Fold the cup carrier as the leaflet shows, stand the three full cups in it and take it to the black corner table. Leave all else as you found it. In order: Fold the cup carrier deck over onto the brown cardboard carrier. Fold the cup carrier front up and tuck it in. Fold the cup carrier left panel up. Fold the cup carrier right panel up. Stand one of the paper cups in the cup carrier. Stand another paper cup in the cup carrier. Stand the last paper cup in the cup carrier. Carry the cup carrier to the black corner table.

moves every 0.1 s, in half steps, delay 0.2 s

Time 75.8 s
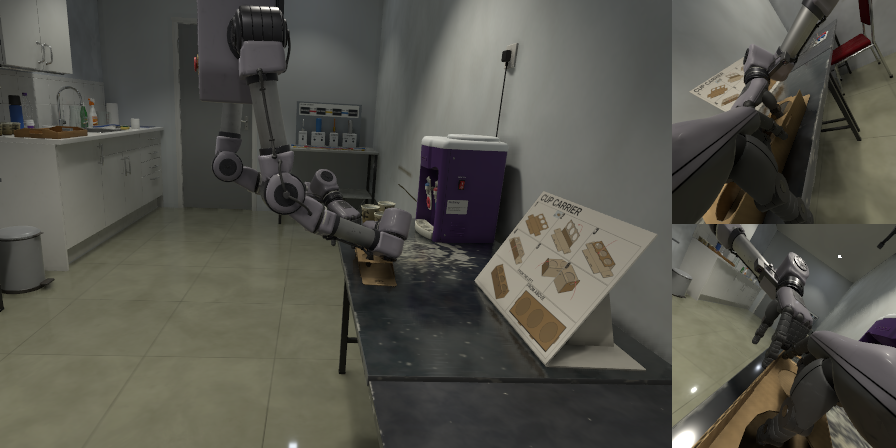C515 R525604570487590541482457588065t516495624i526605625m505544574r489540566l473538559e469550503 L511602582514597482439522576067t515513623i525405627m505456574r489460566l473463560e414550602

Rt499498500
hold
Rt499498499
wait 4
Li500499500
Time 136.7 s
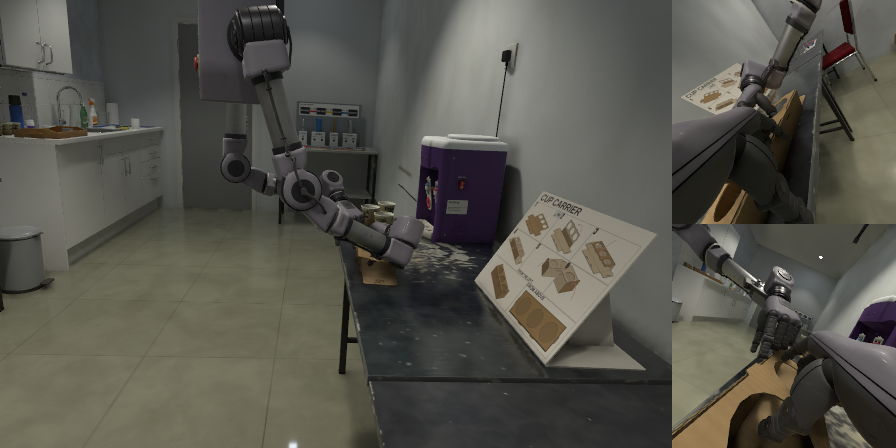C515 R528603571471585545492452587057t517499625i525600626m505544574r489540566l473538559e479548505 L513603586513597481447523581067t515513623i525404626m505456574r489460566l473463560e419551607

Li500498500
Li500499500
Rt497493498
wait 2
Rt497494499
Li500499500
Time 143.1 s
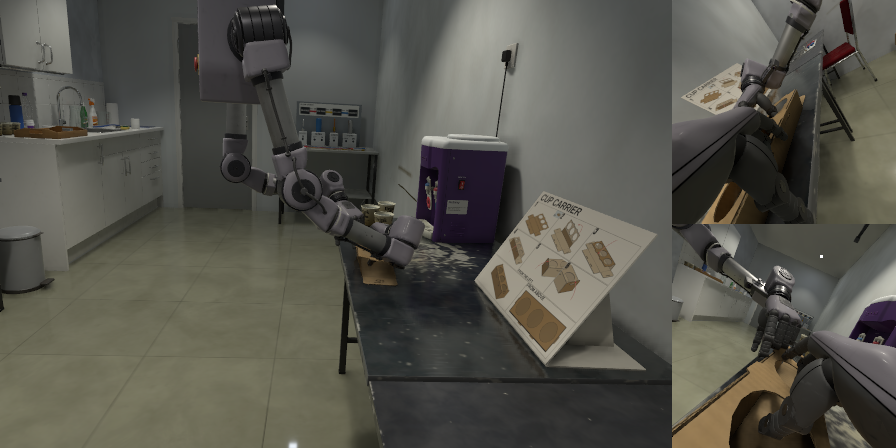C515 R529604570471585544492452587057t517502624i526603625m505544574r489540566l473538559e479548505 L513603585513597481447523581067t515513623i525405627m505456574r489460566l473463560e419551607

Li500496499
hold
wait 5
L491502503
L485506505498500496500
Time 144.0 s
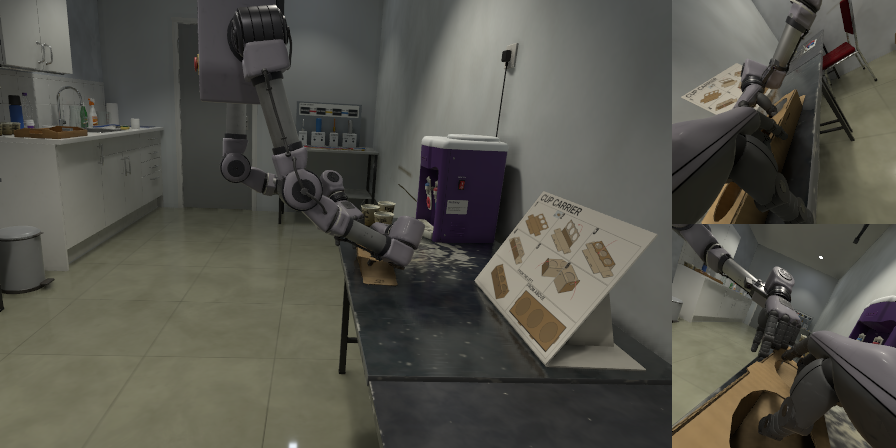C515 R529604570471585545492451587057t517501624i526602625m505544574r489540566l473538559e479548505 L513603586513597481447523581067t515513623i525404627m505456574r489460566l473463560e419551607

L482510505497500493500
L481514507497500491500
R481528507505500503500 L483512508497500493500
R482528510505500503500i501508497 L484512506498500496500i500501500
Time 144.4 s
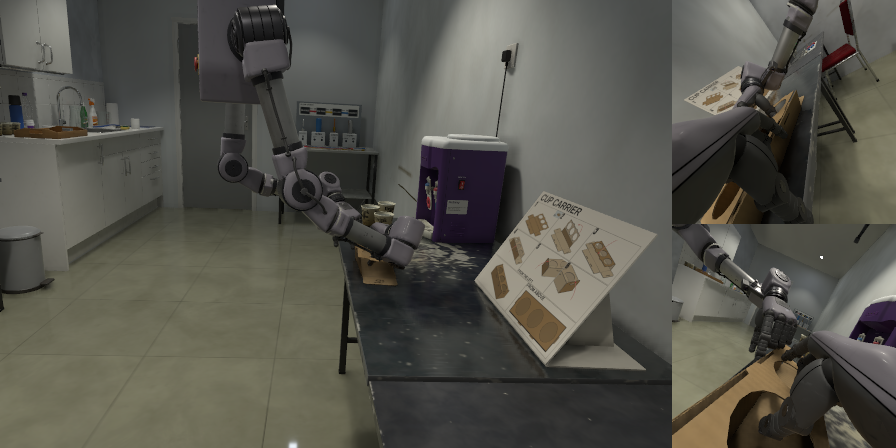C515 R529604570471585544492452587054t517502624i525599626m505544574r489540566l473538559e479548505 L511605586517596479448527581069t515513623i525401626m505456574r489460566l473463560e416551607

R482526510505500503500i501507498
R481526511505500503500 L492504504
R481526511505500503500i501506498 L494502506500498500500i500501500
R481526511505500503500i501506498 Li500502501
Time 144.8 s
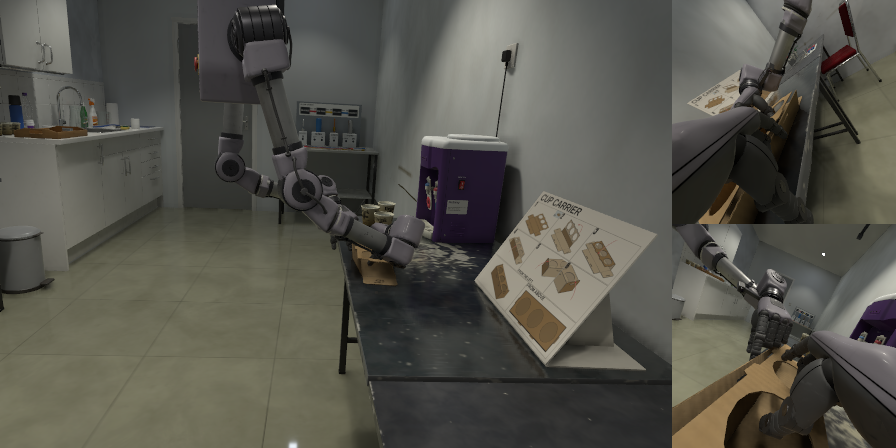C515 R529604570471586542491454588055t517503624i526603625m505544574r489540566l473538559e479548505 L510606586519596478449529581068t515513623i525402626m505456574r489460566l473463560e415551608

R481526511505502503500 Li500502501
R482526510 L495500504i500502501
Li500502500
Li500501500
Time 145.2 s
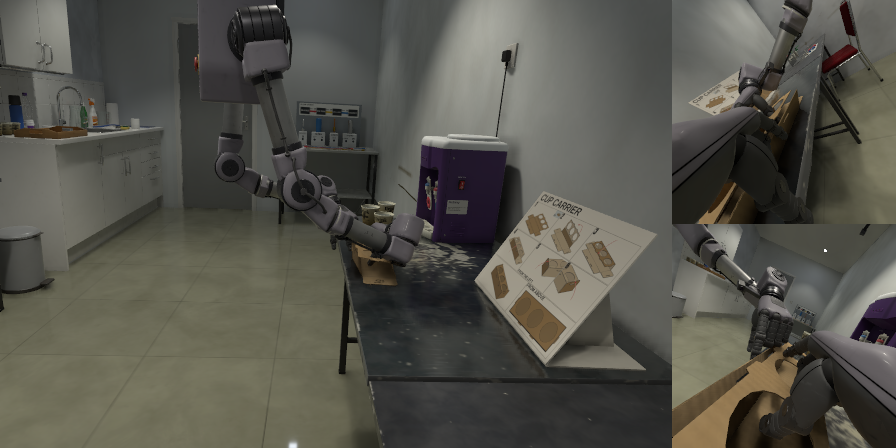C515 R529604570472587541491456589058t517503624i526609623m505544574r489540566l473538559e478548505 L510606586519596478448529580067t515513623i525404627m505456574r489460566l473463560e414551608

hold
Li500498500
L492502504
L489502505
Li500499499
Li500498499
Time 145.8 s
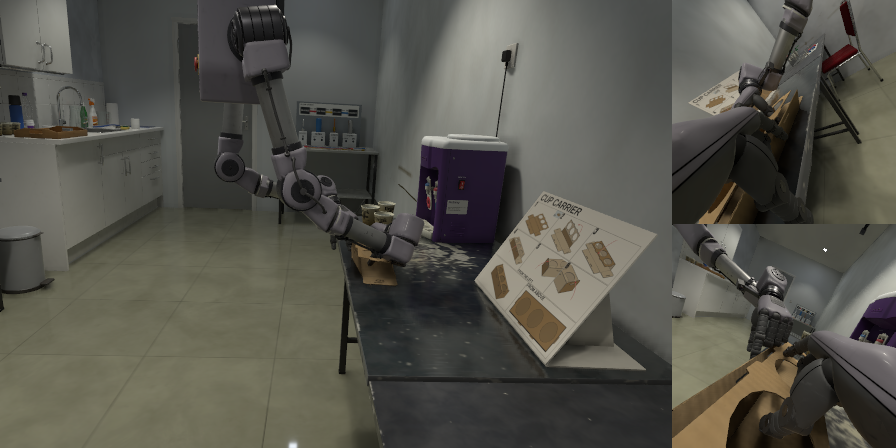C515 R529604570472587541492456589058t517503624i526609623m505544574r489540566l473538559e478548505 L510606586519596478448529580067t515513623i525405627m505456574r489460566l473463560e414550608

L495500504
hold
hold
hold
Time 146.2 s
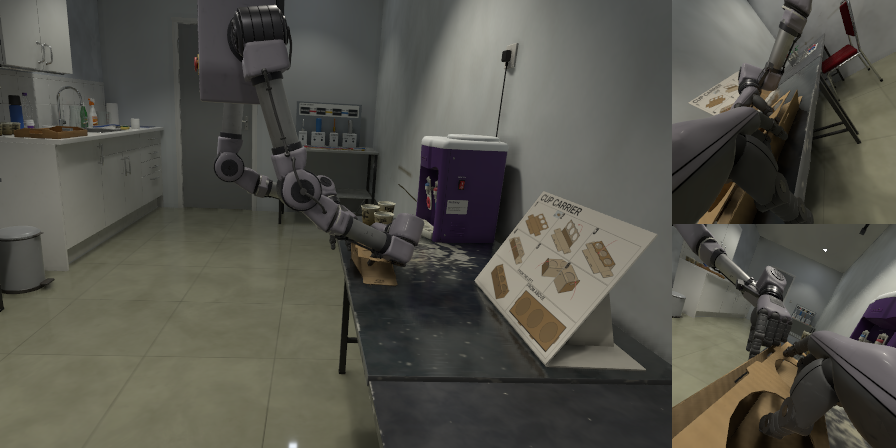C515 R529604570472587541492456589058t517503624i526609623m505544574r489540566l473538559e478548505 L509606586519596478448529580067t515513623i525404626m505456574r489460566l473463560e414550608

Li500499500
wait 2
Li500500501
hold
Li500501500
Li500500499
Li500498499
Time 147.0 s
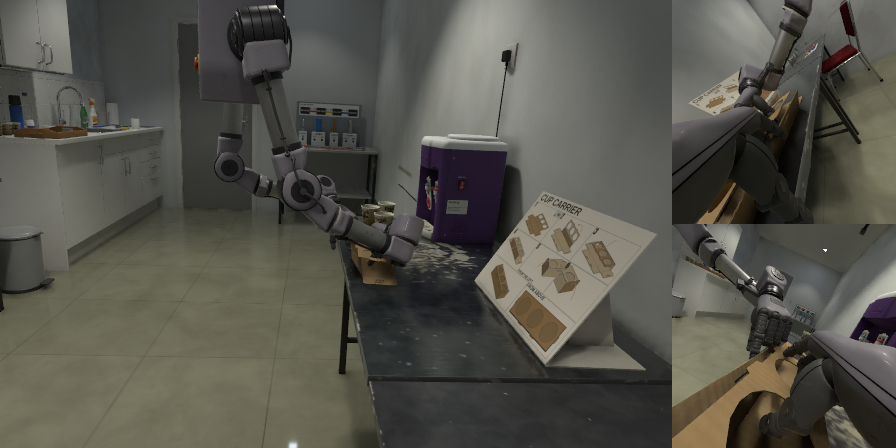C515 R529604570472587541492456589058t517503624i526609623m505544574r489540566l473538559e478548505 L509606586519596478448529580067t515513623i525404627m505456574r489460566l473463560e414550608

hold
hold
hold
hold
hold
Li500499500
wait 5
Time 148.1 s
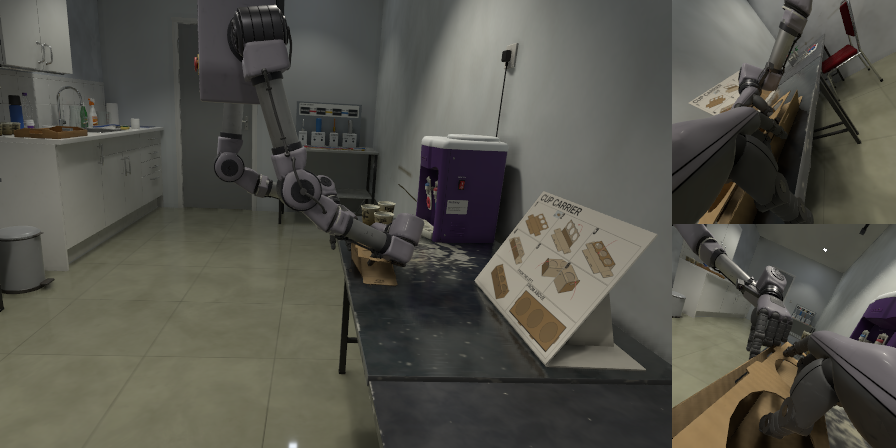C515 R529604570472587541492456589058t517503624i526609623m505544574r489540566l473538559e478548505 L509606586519596478448529580068t515513623i525404626m505456574r489460566l473463560e414550608

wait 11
Li500499499
hold
hold
Li500498500
Li500500501
hold
hold
Li500501500
Li500500499
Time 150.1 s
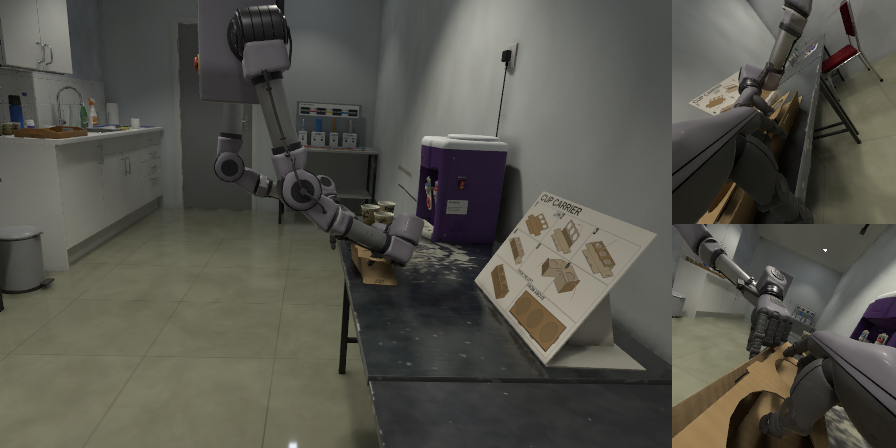C515 R529604570472587541492456589058t517503624i526609623m505544574r489540566l473538559e478548505 L509606586519596478448529580068t515513623i525403627m505456574r489460566l473463560e414550608

Li500499499
Li500497499
hold
Li500498500
Li500499500
Li500501500
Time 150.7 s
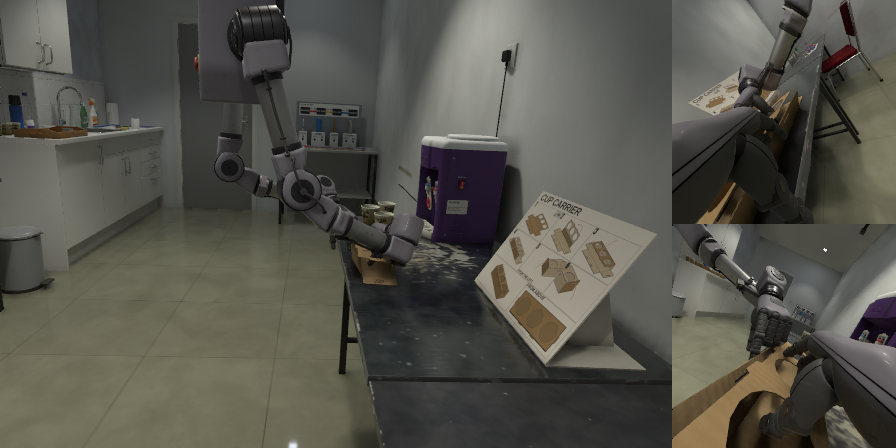C515 R529604570472587541492456589058t517503624i526609623m505544574r489540566l473538559e478548505 L509606586519596478448529580067t515513623i525405626m505456574r489460566l473463560e414550608

Li500501500
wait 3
Li500501500
hold
hold
Li500501500
Li500501501
Li500502501
hold
Li500501500
hold
Li500498499
hold
Li500497499
hold
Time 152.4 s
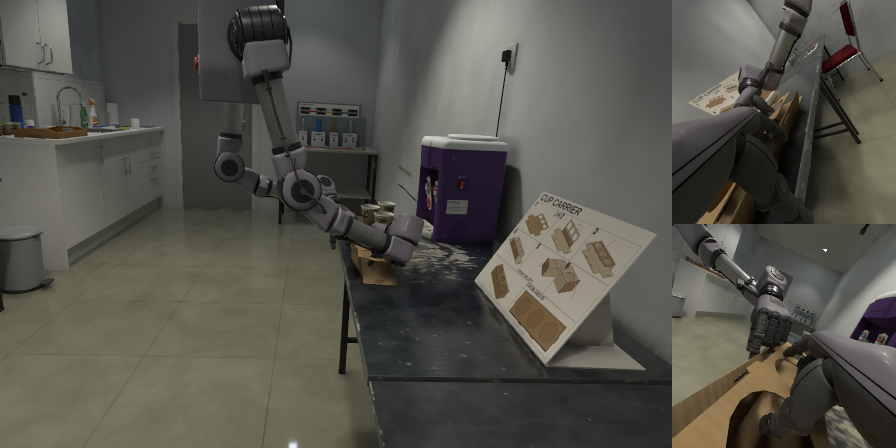C515 R529604570472587541492456589058t517503624i526609623m505544574r489540566l473538559e478548505 L509606586519596478448529580066t515513623i525407627m505456574r489460566l473463560e414550608

Li500498500
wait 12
Li500499500
hold
hold
hold
Li500499500
hold
Li500499499
Li500499499
Li500498499
hold
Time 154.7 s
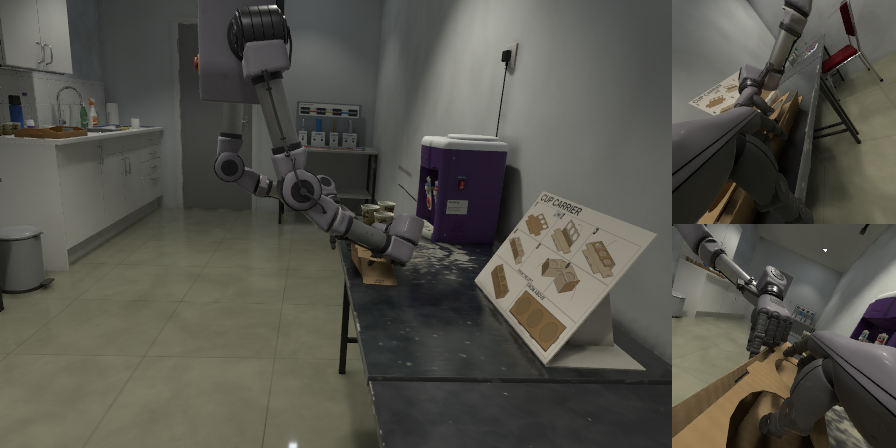C515 R529604570472587541492456589058t517503624i526609623m505544574r489540566l473538559e478548505 L509606586519596478448529580067t515513623i525405627m505456574r489460566l473463560e414550608

hold
Li500499500
hold
hold
Li500501500
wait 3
Li500501500
Li500501501
hold
Li500501501
Li500501500
hold
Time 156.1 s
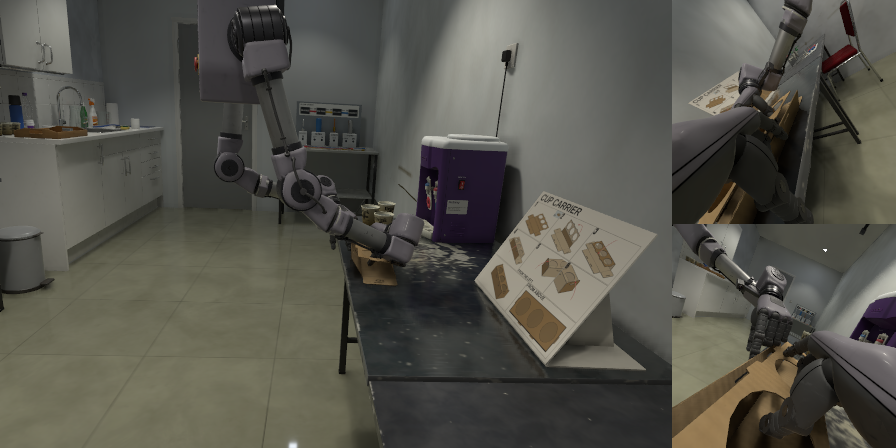C515 R529604570472587541492456589058t517503624i526609623m505544574r489540566l473538559e478548505 L509606586519596478448529580067t515513623i525405627m505456574r489460566l473463560e414550608

Li500498499
Li500497499
Li500496499
hold
hold
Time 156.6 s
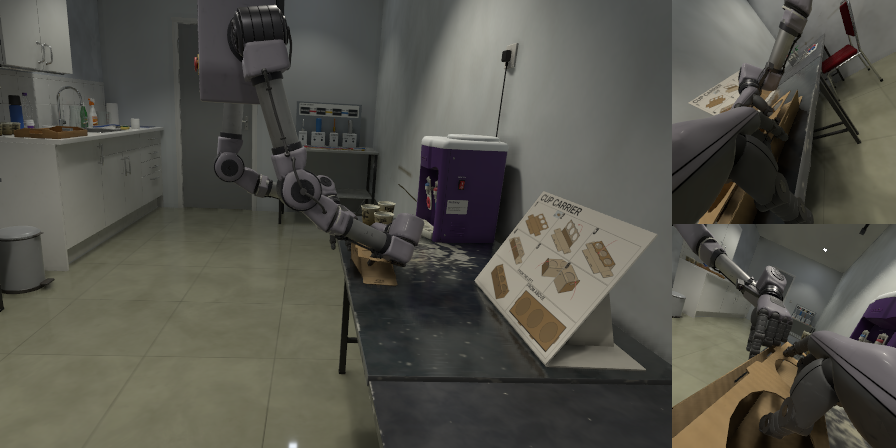C515 R529604570472587541492456589058t517503624i526609623m505544574r489540566l473538559e478548505 L509606586519596478448529580067t515513623i525405627m505456574r489460566l473463560e414550608

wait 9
Li500499500
hold
hold
hold
hold
hold
hold
hold
Li500499499
hold
Li500498499
Li500498500
Li500500501
hold
Li500501500
hold
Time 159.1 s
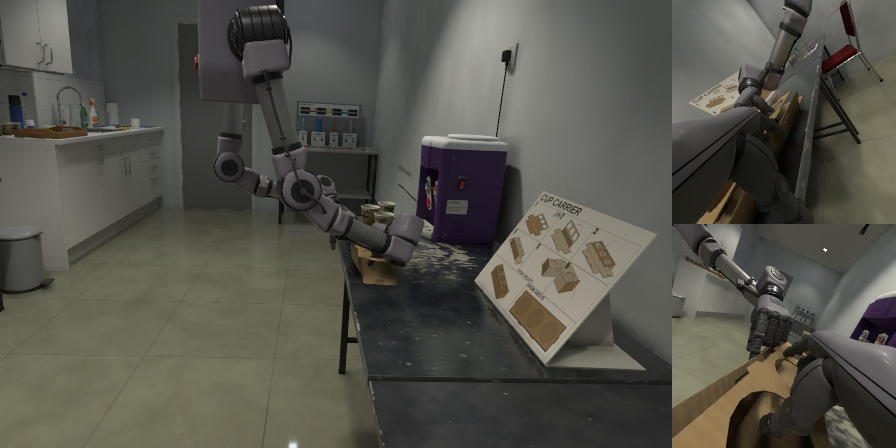C515 R529604570472587541492456589058t517503624i526609623m505544574r489540566l473538559e478548505 L509606586519596478448529580068t515513623i525403627m505456574r489460566l473463560e414550608

hold
Li500498500
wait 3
R482526510505500503500 Li500499499
R481528511503500502500 Li500498499
R481528511503500502500
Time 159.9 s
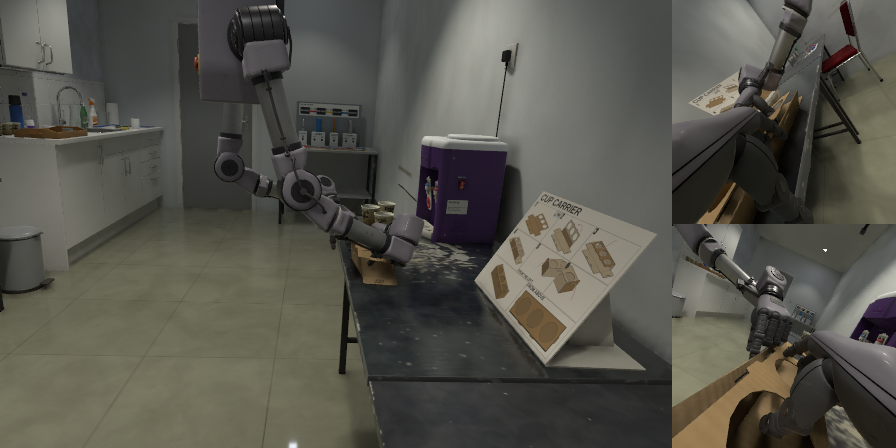C515 R529604570472587541492456589058t517503624i526609623m505544574r489540566l473538559e478548505 L509606586519596478448529580068t515513623i525404627m505456574r489460566l473463560e414550608

R481528511502500504500
R481528511502500504500
R481528511503500502500 Li500499500
hold
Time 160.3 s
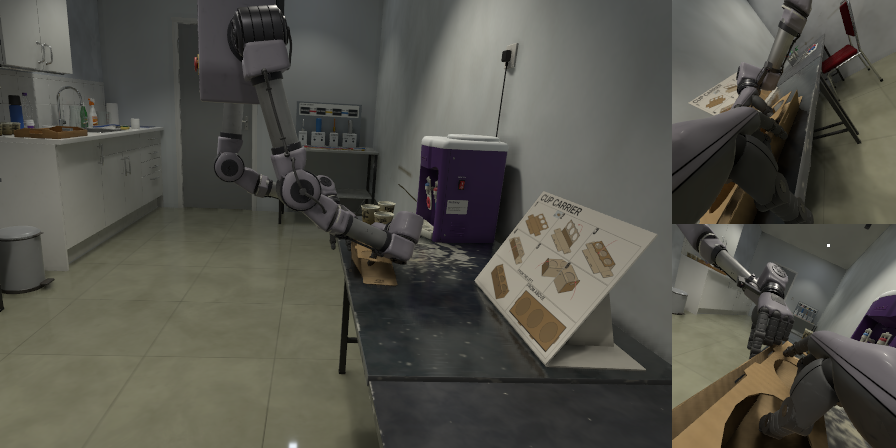C515 R528605570472589537491459591059t517503624i526609623m505544574r489540566l473538559e478548506 L509606586519596478448529580068t515513623i525403626m505456574r489460566l473463560e414550608

R481528507507502504500
R481528507 Li500501500
hold
hold
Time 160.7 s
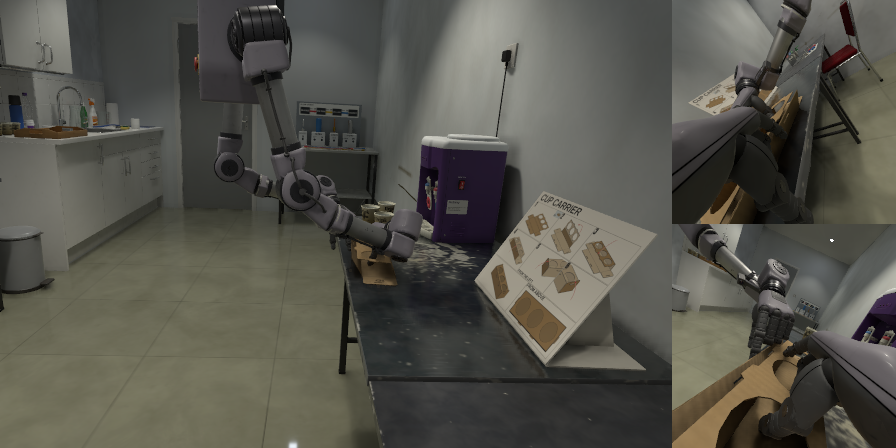C515 R528605571473589536491461592059t518502624i526609623m505544574r489540566l473538559e477548506 L509606586519596478448529580068t515513623i525403626m505456574r489460566l473463560e414550608

hold
hold
Li500501500
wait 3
Li500501501
hold
Li500502501
hold
Li500500499
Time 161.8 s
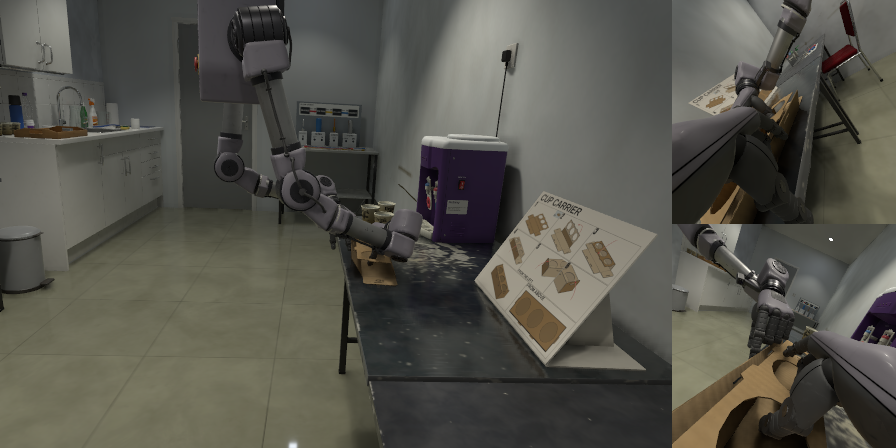C515 R528605571473589535491461592059t517503624i526609623m505544574r489540566l473538559e477548506 L509606586519596478448529580067t515513623i525405627m505456574r489460566l473463560e414550608

Li500498499
Li500497499
Li500496499
hold
